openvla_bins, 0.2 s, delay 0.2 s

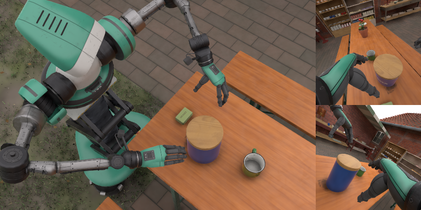R 47 188 1278, 58 21 79, 80 -36 -49, 96, tips 15 -12 123, 21 104 125, 4 106 125, -12 107 122, -28 103 103. L 201 -34 1334, -14 74 66, -80 -47 36, 96, tips 15 13 123, 21 -106 124, 4 -106 126, -13 -107 121, -28 -104 102. Camera 1446, -9 -48 -87

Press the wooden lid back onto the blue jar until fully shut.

128 128 128 128 128 128 255 128 128 128 128 128 128 128 128 128 128 128 128 128 128 128 128 127 128 129 126 129 255 128 128 128 128 128 128 128 128 128 128 128 128 128 128 128
